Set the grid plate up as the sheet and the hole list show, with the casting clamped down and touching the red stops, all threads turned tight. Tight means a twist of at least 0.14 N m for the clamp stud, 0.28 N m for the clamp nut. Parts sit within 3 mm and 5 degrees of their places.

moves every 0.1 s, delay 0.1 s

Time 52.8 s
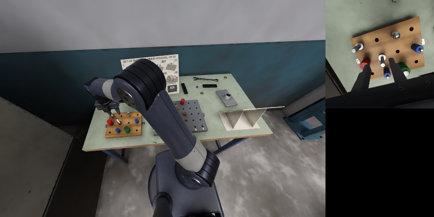C555 R422646339501600500600499508043e485547298 E495555

R480529491
R493533497
R499528499
R500520500
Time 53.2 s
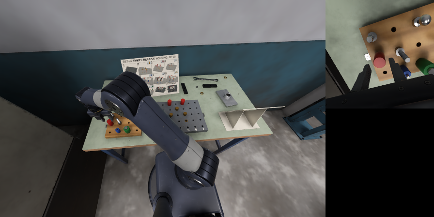C555 R412658335501600500600499508043e475555299 E495555

R501510500
hold
hold
hold
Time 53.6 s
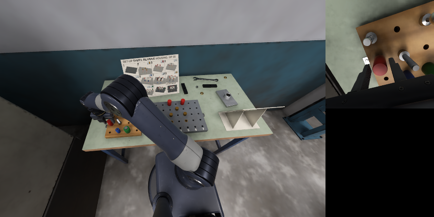C555 R412663335501600500600499508043e474558300 E495555

hold
R501499499500500500460
R501499499500500500460
R501499500500500500462
hold
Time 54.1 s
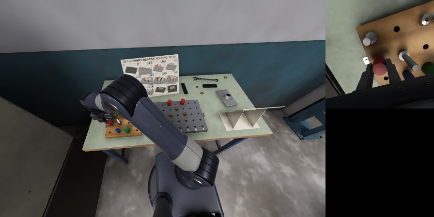C555 R412663335501600500600499508030e474558300 E495555

R501496500
R501483500
R502468500
R505454501
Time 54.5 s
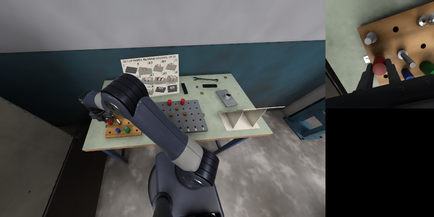C555 R412659335501600500600499508029e475557300 E495555

R511448502
R521451505
R532462509
R543477513
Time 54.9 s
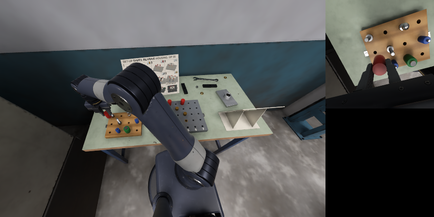C555 R419638337500600500600500508029e483547296 E495555

R549491515
R553502516
R551509515
R551512515
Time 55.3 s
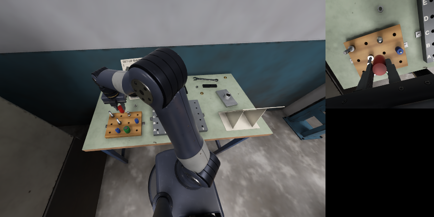C555 R440636344500600500600500508029e497539296 E495555

R551512515
R553512516
R551512516
R552512516
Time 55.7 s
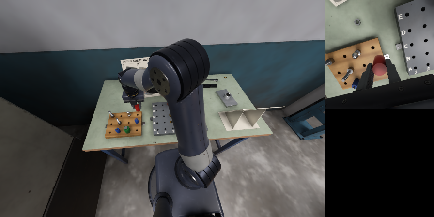C555 R462642351500600500600500508029e506535297 E495555

R552512515
R553512515
R552512515
R548514515
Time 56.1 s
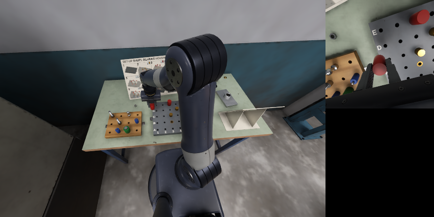C555 R484648357500600500600500508029e514534300 E495555

R542516513
R528516508
R514515504
R504508501
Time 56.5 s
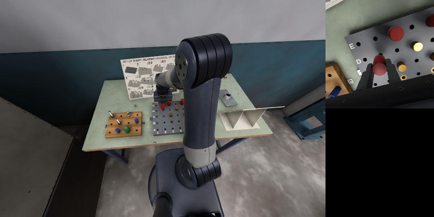C556 R499655362500600500600500508029e520536306 E495555

hold
hold
hold
R501500499
R501501499
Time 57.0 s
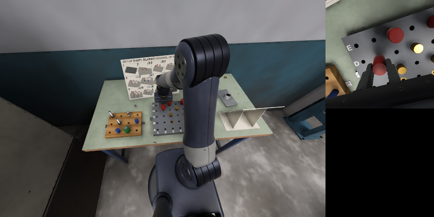C556 R500657362500600500600500508029e519536307 E495555

R501502499
R500503499
R500503499
R501503499
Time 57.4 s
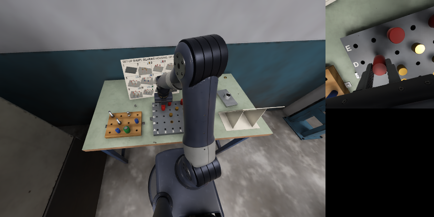C556 R500659362500600500600500508029e519537308 E495555

R501504499
R501504499
R501504499
R501504499
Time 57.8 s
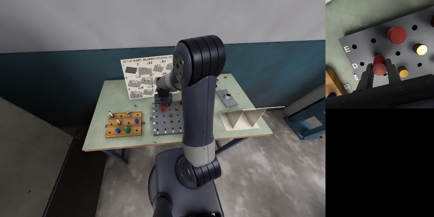C556 R500661362500600500600500508029e519538309 E495555

R501503499
R501503499
hold
hold
R501499499
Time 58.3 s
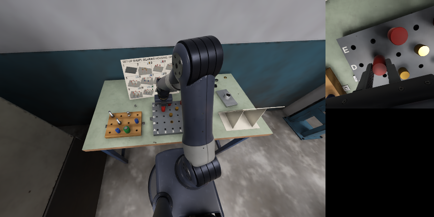C556 R500662362500600500600500508029e518538311 E495555

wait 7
R501499499500500500540
R501499499500500500540
R501499499500500500540
R500500500500500500535
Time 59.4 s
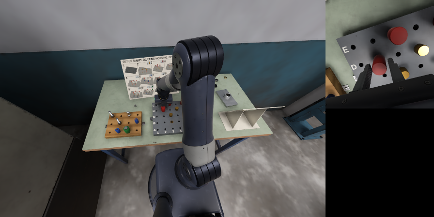C555 R500662362500600500600500508043e518538311 E495555

R500500500
hold
hold
hold
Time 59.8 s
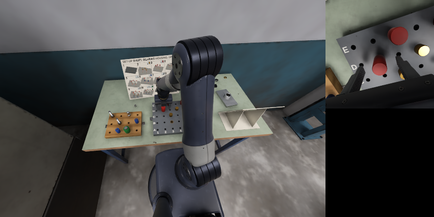C555 R500662362500600500600500508074e518538311 E495555

hold
R501491499
R501479499
R509474502500503500500
R520476505500506500500
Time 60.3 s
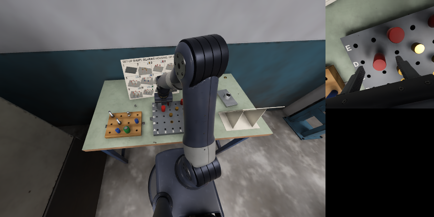C555 R500657362500600500600500507074e519537308 E495555

R533485508500510500500
R544493511500514500500
R551499513500516500500
R552502514500515500500
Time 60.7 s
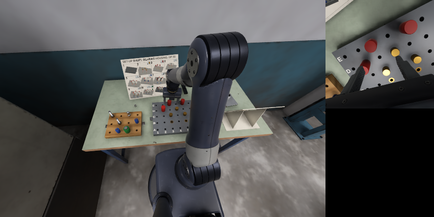C555 R516651366500600500599500490074e526534305 E495555

R551503513500515500500
R551503513500516500500
R552502514500516499500
R551503513500515499500
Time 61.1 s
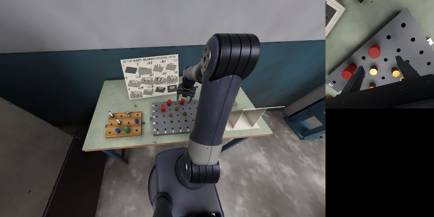C555 R538652372499600499594501467074e535536309 E495555

R552503513500515499500
R550502513500515499500
R551502514501516499500
R551503513501516500500
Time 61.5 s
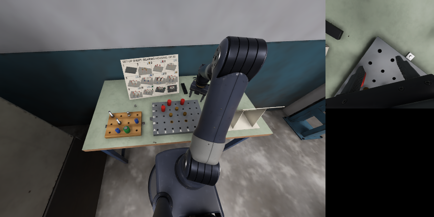C556 R561654379500600499584500445074e545540315 E495555

R551503513500515500500
R551502513500515499500
R551502513500516499500
R550502513500516500500
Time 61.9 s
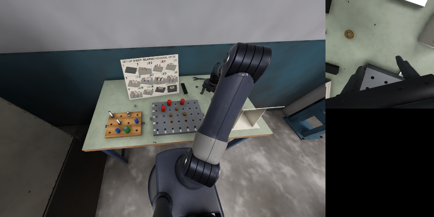C556 R583655384500600499569500427074e555546320 E495555

R552503513500515500500
R551503513501515499500
R551502513501516499500
R549502513500515500500
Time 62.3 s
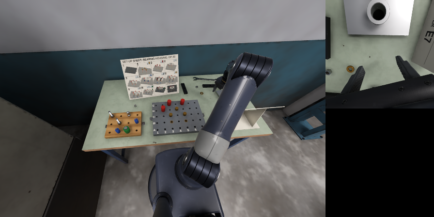C556 R606657391500600500549500413074e567556325 E495555

R548504512500515500500
R545505512500514499500
R532507509501510499500
R520510505501506499500
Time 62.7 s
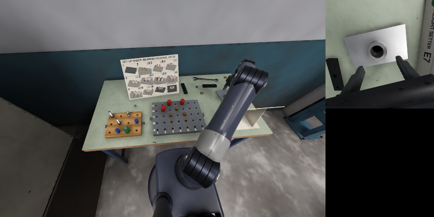C556 R626659396500600499529499404074e579571330 E495555

R510507502500503499500
R503503500
hold
R499499499501500500500
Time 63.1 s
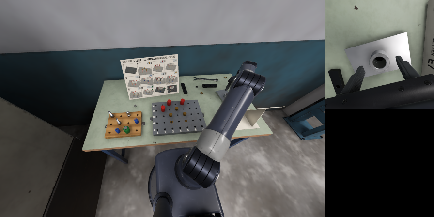C556 R630662397500600499525499403074e582577332 E495555

hold
hold
R500504499
R500512499
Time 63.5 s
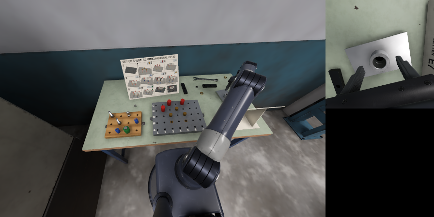C556 R630662397500600500525500403074e582576332 E495555

R499516499
R499515500
R499512500
R499510500
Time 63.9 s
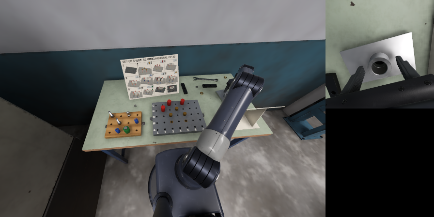C556 R630669397500600500525500403074e583579333 E495555

R500506499
hold
hold
hold
hold
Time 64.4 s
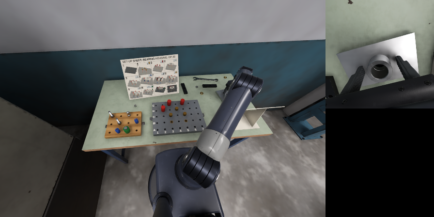C556 R630671397500600500525500403074e583581333 E495555

R499499499
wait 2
R499499499500500500460
R499499499500500500460
R499499499500500500460
R499499499500500500460
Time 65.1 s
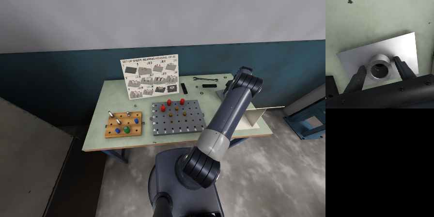C556 R630671397500600500525500403061e583581333 E495555

R499499499500500500460
R499499499500500500490
R499498499500500500490
R498490499500499500490
R495478498500498500500
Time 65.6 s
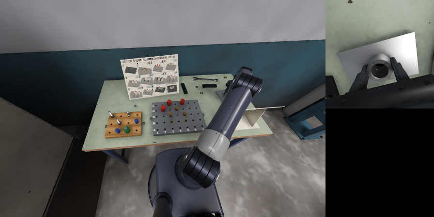C556 R629671397500600500525500403050e583581333 E495555

R484468494500493500500
R471465488500487500500
R460470485500483499500
R455478483500482500500
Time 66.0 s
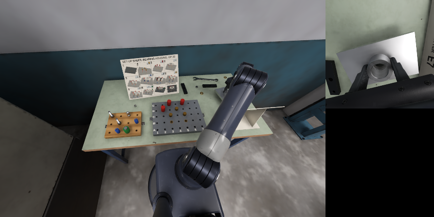C556 R623661395500600499536499407050e578570330 E495555

R454484482500482500500
R455486482500483500500
R454487482500483500500
R454488482500483501500
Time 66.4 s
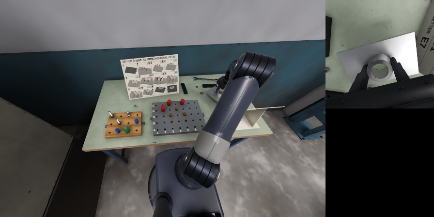C556 R603654387501600500560500420050e566553323 E495555

R453487482500482501500
R454487482500482500500
R454487482500483500500
R453487482499483500500
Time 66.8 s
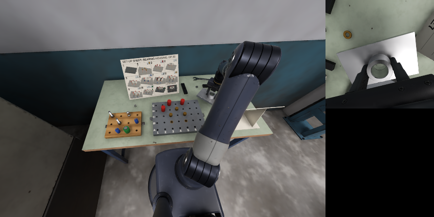C556 R583650380500600500579500439050e555543315 E495555

R455487482499483500500
R455487482500483500500
R454487482500482500500
R454487482500482501500
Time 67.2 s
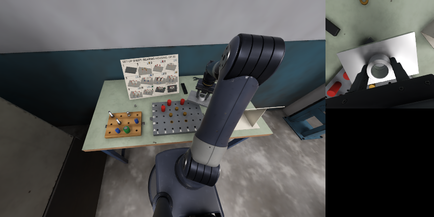C556 R563645372501600500593499462050e545535307 E495555

R454489483500483501500
R454491483500483500500
R455497483500483500500
R456504483500483500500
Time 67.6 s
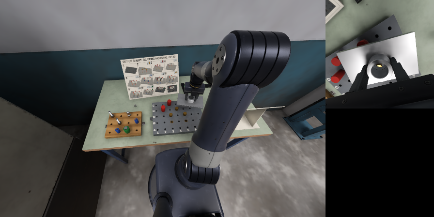C556 R542642365501600500599499489050e537531298 E495555

R466515487500486500500
R479526492499491501500
R490528496499495501500
R498520499
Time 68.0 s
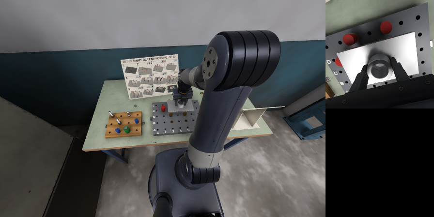C555 R527649359500600500600500510050e532531299 E495555

R501511500
R501502500
hold
hold
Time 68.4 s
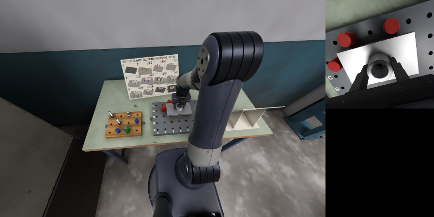C556 R526656359500600500599500511050e531533303 E495555

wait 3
R501498500
hold
hold
R499499500
R497502501
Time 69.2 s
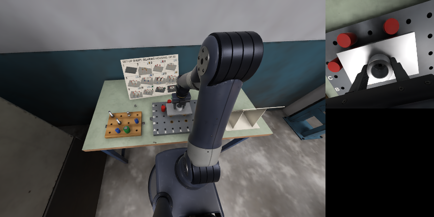C556 R527656359500600500599500511050e531533304 E495555

R497502502
R499500501
R500499500
R500500500
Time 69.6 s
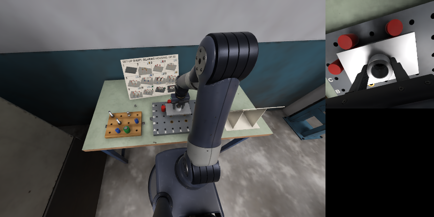C556 R525657360500600499599500511050e531534305 E495555

R499499500
hold
R499498500
R499498501
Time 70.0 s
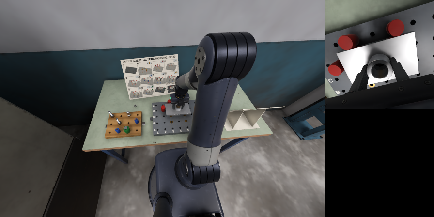C556 R525658360500600500599500511050e530534306 E495555

hold
hold
hold
R500500500500500500510
R500500500500500500508
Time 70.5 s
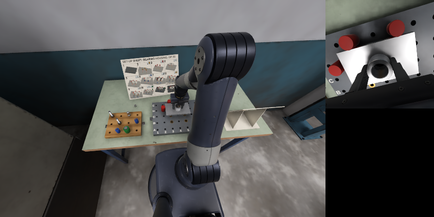C555 R525658361500600499599500511050e530535306 E495555

hold
R500500499
R500492499
R500479499
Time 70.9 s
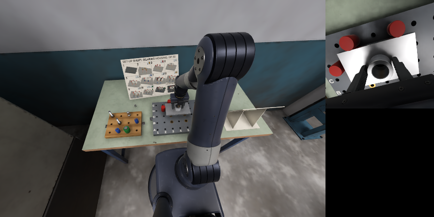C555 R525658361500600499599500511058e530535307 E495555

R498469498
R492466497
R480472494
R464482490
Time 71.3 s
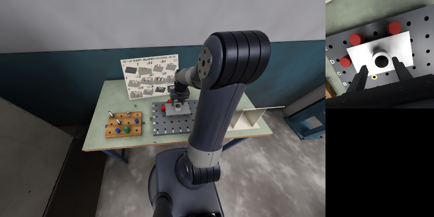C555 R523647361500600500599500511058e530531298 E495555

R452491488500501500500
R449497487
R447499486
R448500486
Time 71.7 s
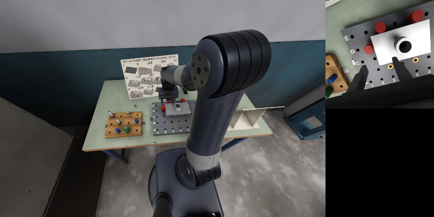C555 R504642356501600500599499510058e525530294 E495555

R448500486
R448500486
R448500486500501501500
R448500486
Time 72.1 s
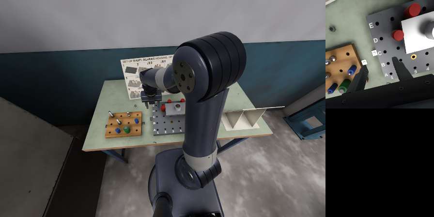C555 R481642350501600500599499510058e517531293 E495555

R449499487
R448499487
R448500486
R449500486
